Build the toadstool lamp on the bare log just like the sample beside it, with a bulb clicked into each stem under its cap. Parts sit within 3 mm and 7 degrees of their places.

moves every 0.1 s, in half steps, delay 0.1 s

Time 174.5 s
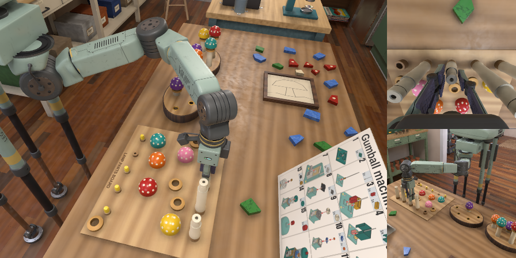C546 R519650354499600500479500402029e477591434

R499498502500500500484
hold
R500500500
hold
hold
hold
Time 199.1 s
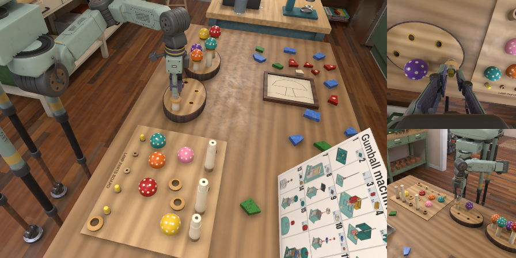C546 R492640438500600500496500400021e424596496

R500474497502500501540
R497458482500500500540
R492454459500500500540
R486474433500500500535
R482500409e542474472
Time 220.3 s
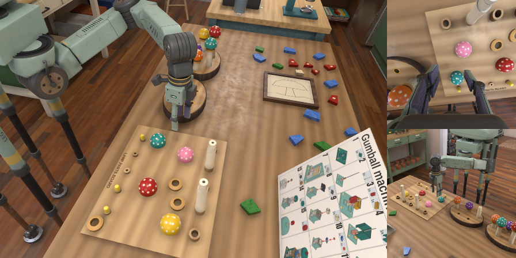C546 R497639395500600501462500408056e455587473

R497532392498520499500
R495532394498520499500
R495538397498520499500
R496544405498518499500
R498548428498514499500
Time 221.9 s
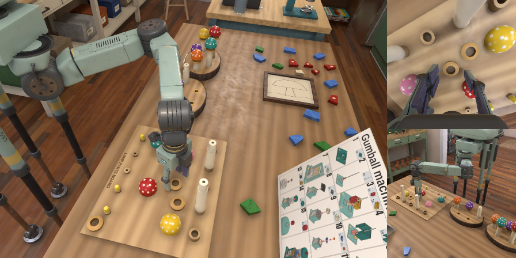C546 R496659356500600500439500420056e476596444

R500524500
R500512500
R500506500
hold
hold
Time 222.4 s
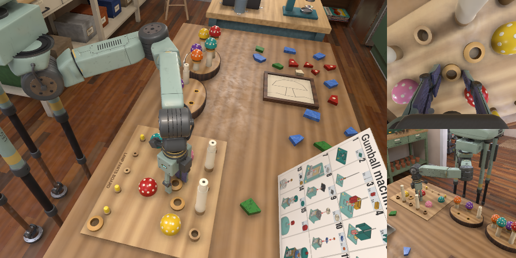C546 R496665356500600500439500420048e476598444

R500500500500500500484
hold
hold
hold
hold
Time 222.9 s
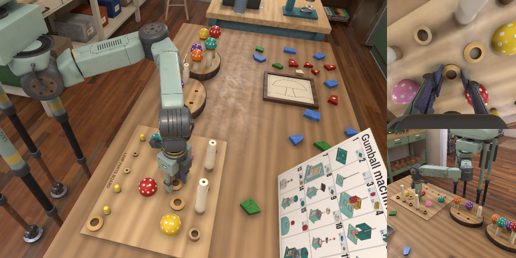C546 R496665356500600500439500420040e476599444

hold
R500498500
R500492500
R502482504
R504466519500496500500
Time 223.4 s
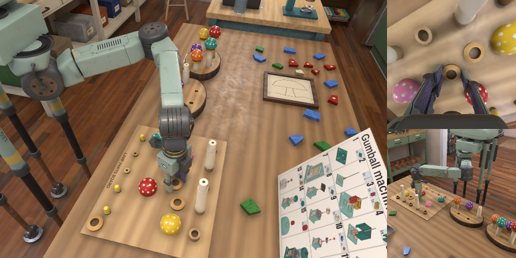C546 R496664356500600500439500420039e476598444

R511450540500490500500
R516446571499484502500
R519452595500480503500
R522460607502478501500
R523464609502478501500
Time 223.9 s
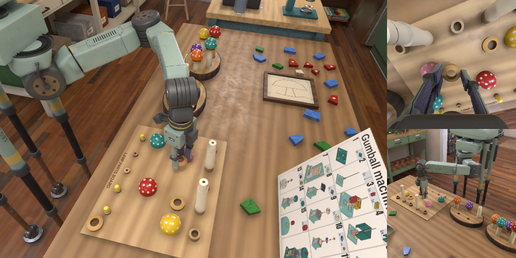C546 R500652373500600499450499414039e470593456

R524468612502478501500
R524468614500478500500e440484568
R521468615501478498500
R517468614503478500500
R514470614502478501500
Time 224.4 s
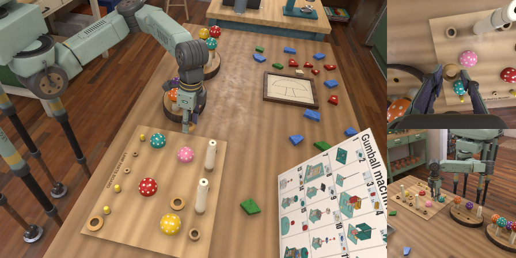C546 R505643402500600500468500405039e455590474

R510468613500478500500
R505468614500478500500
R501468616502476501500
R497470612502478501500
R494470613501478498500
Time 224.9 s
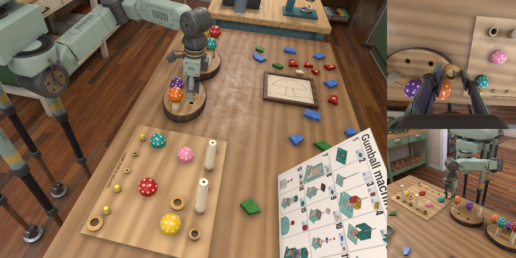C546 R507635431500600499488499401039e439588487

R490468612501478496500e430488530
R486468613502478491500
R483470614502478488500
R481474612502478488500
R481484615502478488500
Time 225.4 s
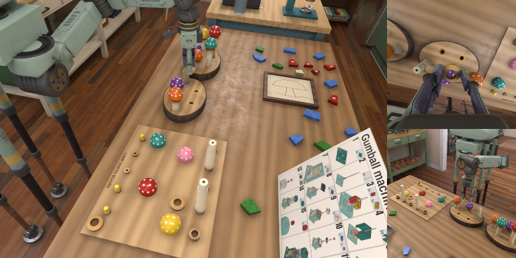C546 R503627464507600500509500400039e417587496

R484500606502478488500
R488524579502484488500
R491542548503490490500
R496540520504494493500
R499524507
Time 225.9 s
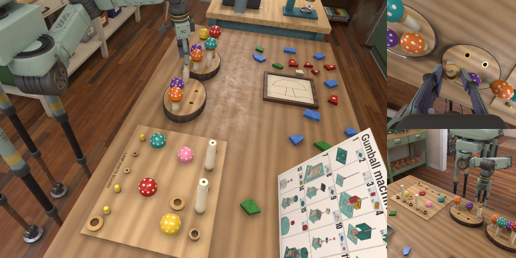C546 R500632481516599503521500402039e406592500

R501510498
hold
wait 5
R499502502
R497506500
R496510499
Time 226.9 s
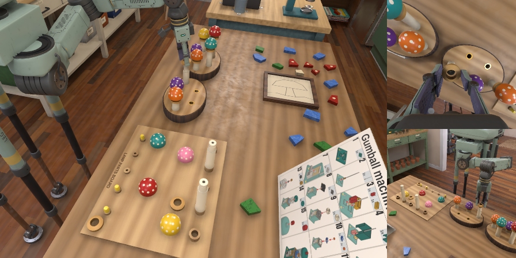C546 R500634481516599504522500402039e405593501

R497510500
R502508501
R506504502
R507502501500500503500
R506502500499500507500
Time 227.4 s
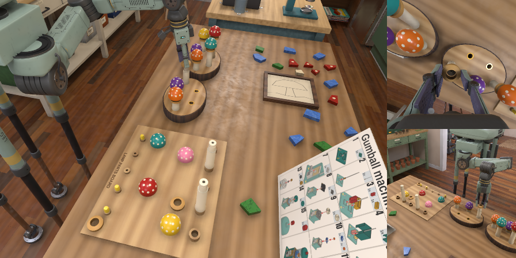C546 R500636482516599504522500402039e405594501

R503504500497500513500
R502506501496500517500
R500506500496500517500
R501506498497500516500
R500508500498500512500
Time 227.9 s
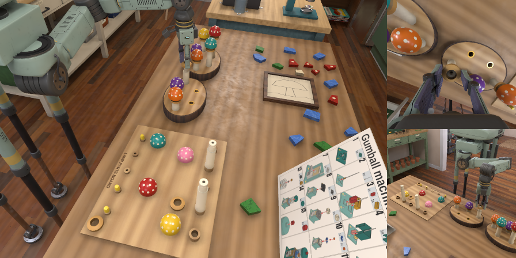C546 R501637482505600501522500402039e411593499

R500510500
R500512500
R500512500
R500512500
R500512500
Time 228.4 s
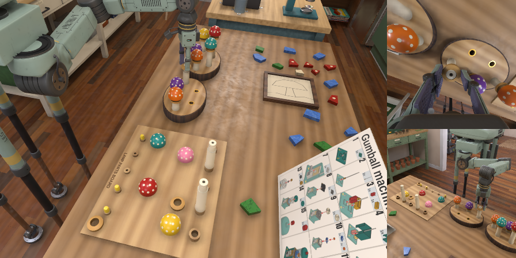C546 R501639482500600500522500402039e414594499

R500512500
R500510500
R500510500
R500510500
R500508500
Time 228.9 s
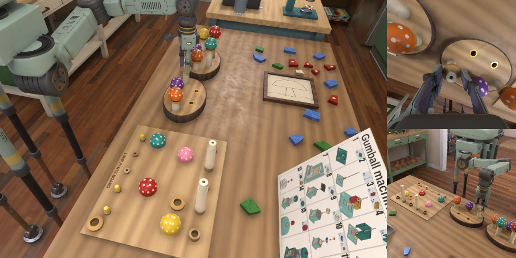C546 R501642482500600500522500402039e413595499

R500504500
hold
hold
R500504500500500500512
hold
hold
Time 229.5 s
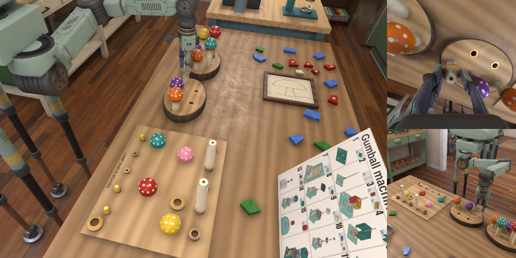C546 R501643482500600500522500402041e413596499

hold
hold
hold
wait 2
R500474500500500500476
R498446499
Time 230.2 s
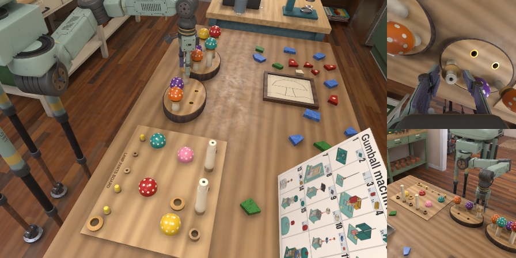C546 R501642482500600500522500402051e413595499

R492426488
R479422475
R462440452e480460493
R446468431e466468497
R435496419e462486502
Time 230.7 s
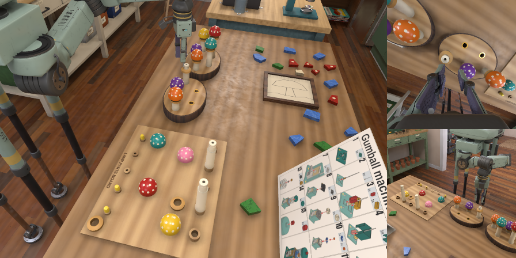C546 R495627474500600501522500402028e411587498

R435514419e465498504
R436524415
R441526411
R447530408
R452528408
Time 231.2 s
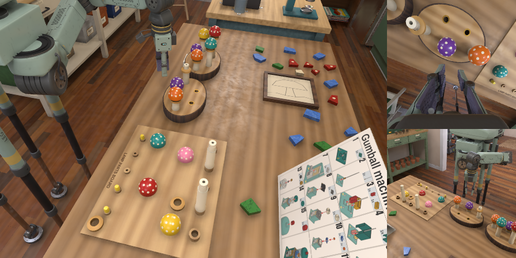C546 R479631452501600501522501402028e403585498

R458528404e519488493
R463528401e530482489
R470528399e548486486
R474528397e576512488
R480530400e585514483
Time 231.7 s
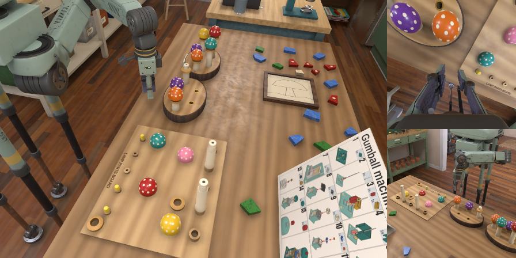C546 R469638427500600501522501403028e409582496

R482536401e584500472
R484546408e588510470
R486554420e590532471
R492558444
R496554468
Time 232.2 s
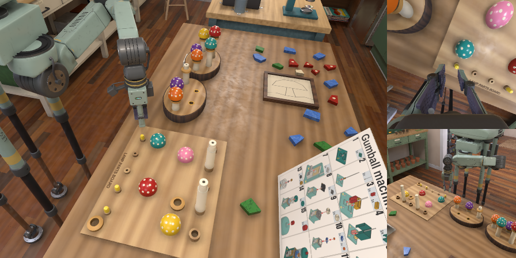C546 R465649404500600501522501402028e432585489

R498536487
R497520497
R500508500
hold
hold
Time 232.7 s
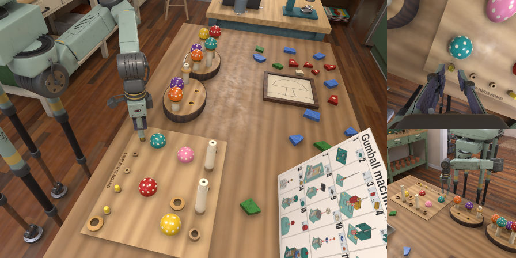C546 R465656401500600500522500402028e438589487

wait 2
R502514501500500500493
R502530501
R500532500
R500522500
R500512500
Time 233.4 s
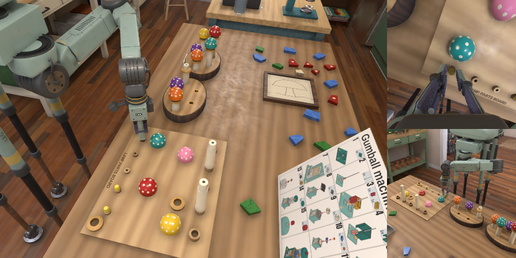C546 R465661402500600500522500402021e439591488

hold
hold
hold
R500500500500500500479
hold
hold
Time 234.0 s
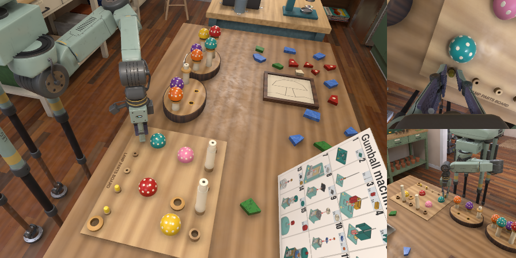C546 R465662402500600500522500402019e439591488

hold
hold
hold
hold
hold
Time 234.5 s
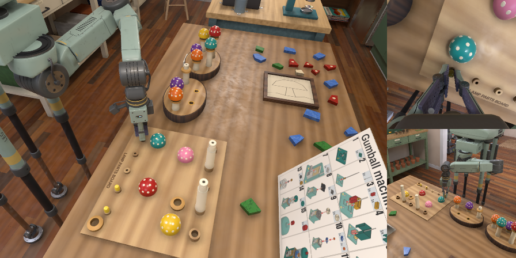C546 R465662401500600500522500402011e439591488

R500494500
R500482500
R501464511
R505450531
R511444559
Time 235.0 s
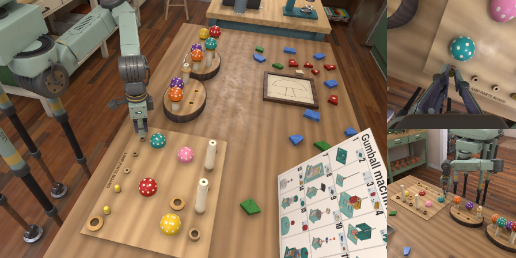C546 R465657403500600500522500402011e438590488

R516448584
R517456598
R520462606
R523466606
R527468604
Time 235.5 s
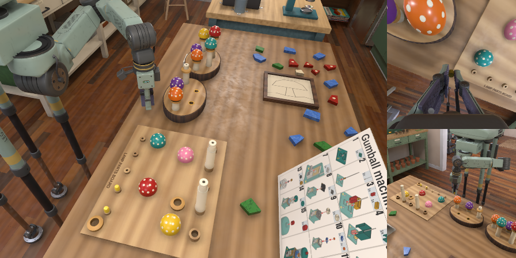C546 R469645426500600499522499402011e417592498

R531468602
R540468602e462492505
R548466601e470464495
R553466595e485462493
R559466592e506478492
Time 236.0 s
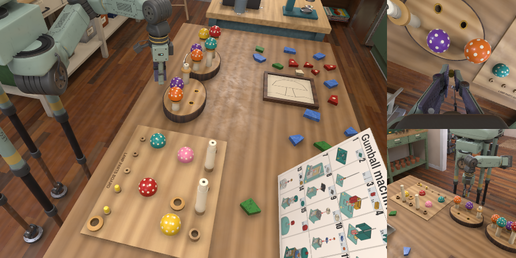C546 R479636452500600499522500402011e405592500

R563470587e521492494
R568472586e533492491
R570472585
R562482576
R549496560
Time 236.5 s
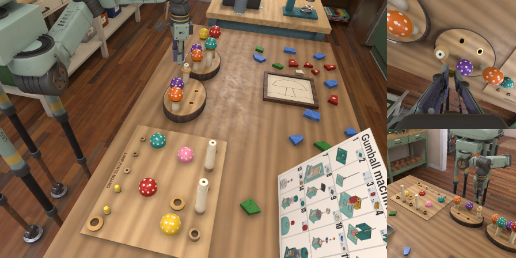C546 R496628475500600499522499402011e410588498

R532510537
R517516517
R506514502
hold
hold
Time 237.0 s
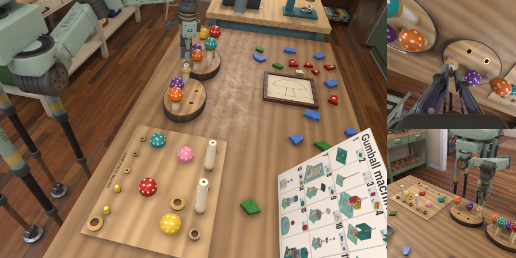C546 R501630482500600500522500402011e415590498

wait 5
R500510500
R500518500
R500520500
R500518500
R500520500
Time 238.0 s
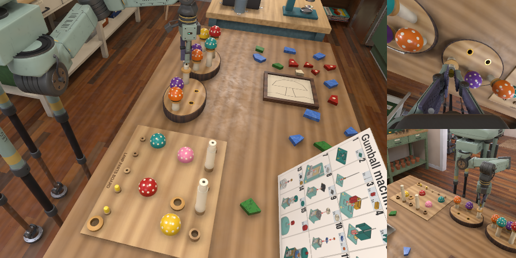C546 R501633482500600500522500402011e415591498

R500524500
R500530500
R500542500
R500544500
R500538500
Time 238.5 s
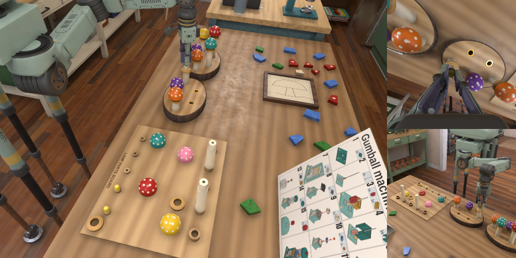C546 R501635482502600501522500403011e414593499

R500516500
R500496500
R500492500
hold
hold
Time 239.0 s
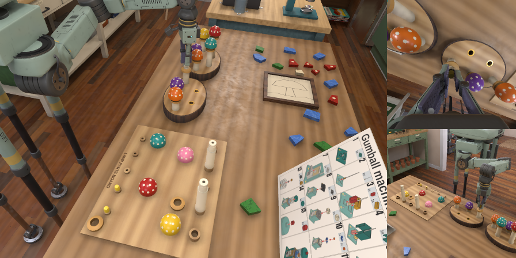C546 R501636482500600500522500402011e414593498

hold
R500500500499500502510
hold
hold
R500500500
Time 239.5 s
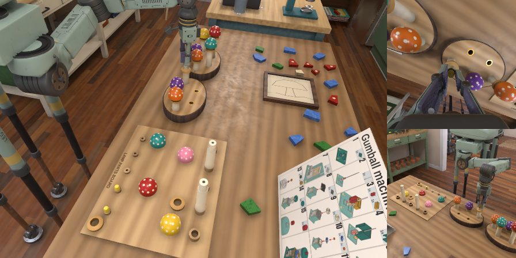C546 R501635482500600500522500402019e415593498

hold
hold
R500488500500500500540
R500472497500500500540
R500454482500498500540
R499446460500496500540
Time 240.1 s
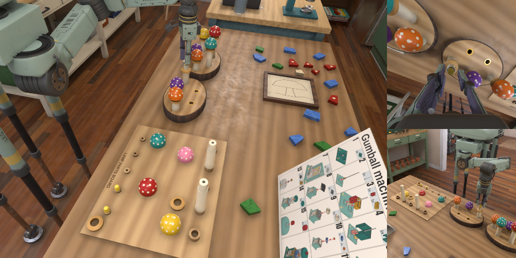C546 R501631481500600500522500403031e415591498

R497460429500494500534
R496480402500492500500
R496500390500490500500
R495510388500490500500e527480484
R493516387500490500500
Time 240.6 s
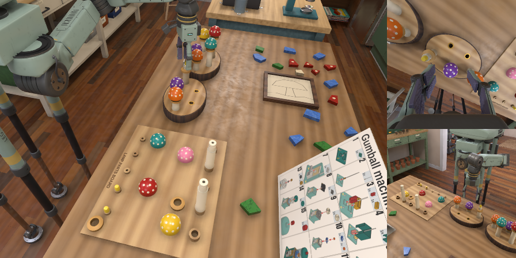C546 R500625459500600500529500404069e419585495

R493518390500488500500
R495518388497488500500
R495518391497490500500
R496518390497490500500
R496518387500490500500e562498466
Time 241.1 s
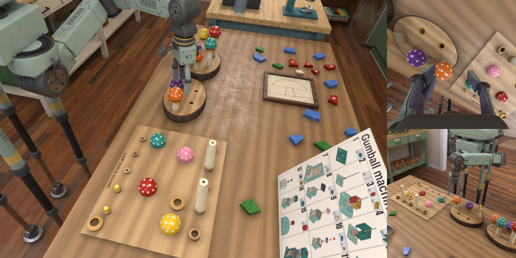C546 R499630431500600500538500408069e429581489

R496518390500490500500e569512464
R495518388500490500500e570508457
R495518391497490500500e563498451
R495516391498490499500e566506446
R495516391498490499500e573522441
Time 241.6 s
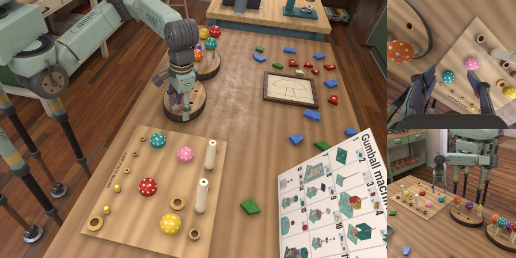C546 R498634402500600500547500412069e446581478

R495516391500490500500
R495518388499490502500
R495518391498490499500
R495518388498490499500
R495516391498490499500e555524416
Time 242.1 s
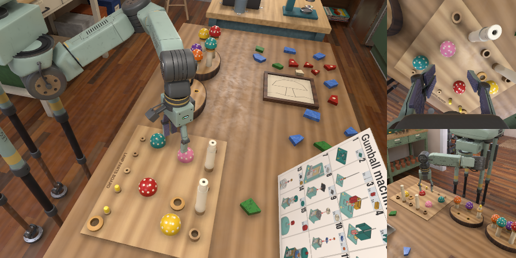C546 R496639373500600501555501416069e464582459

R495516391498490499500e554532412
R495518391498490499500
R496518390498490499500
R495520388498490499500
R495526394498490499500
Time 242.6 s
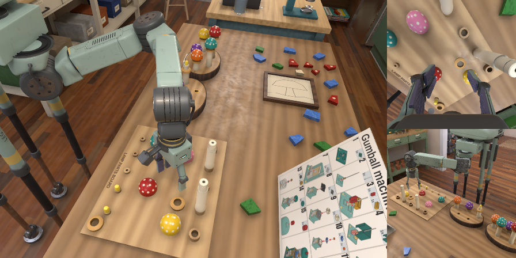C546 R495643344500600501562501422069e476586435

R496534400498490499500
R496540424498492499500
R497542453
R500532479497498500500
R502518494
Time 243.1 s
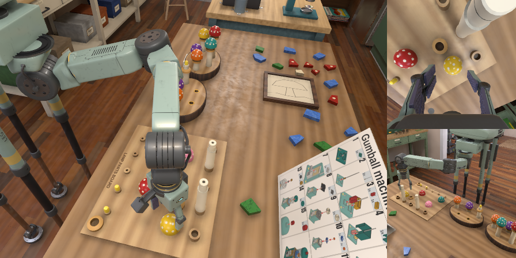C546 R494653324500600501567500426069e480590414

R502506501
R502502501500500500500
R500500500
hold
hold
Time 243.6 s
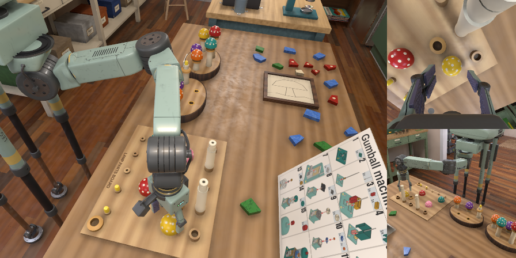C546 R494654324500600500568500426069e480592414

hold
R503526500500500500493
R504552501
R503558500
R500544500
R500522500
